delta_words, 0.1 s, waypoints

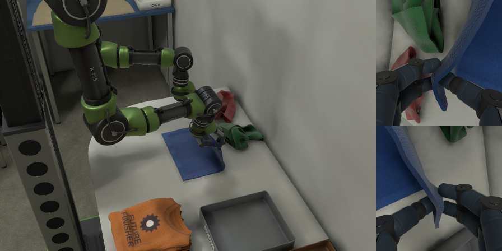R 108 1016 1085, 46 86 23, 86 -49 10, 0, tips 0 -8 142, 12 7 144, -12 7 144. L 45 1015 1281, 51 85 7, -76 49 -42, 0, tips 0 4 140, 12 -6 144, -12 -6 144. Base. Camera 1152, 0 65 76, 100 0 0

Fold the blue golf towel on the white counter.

R right 4 down 6 away 2 tipaway 0t500522488i500483492m500482490 L right 5 down 5 away 1 tipaway 0t500482489i500517491m500518491 B501501500
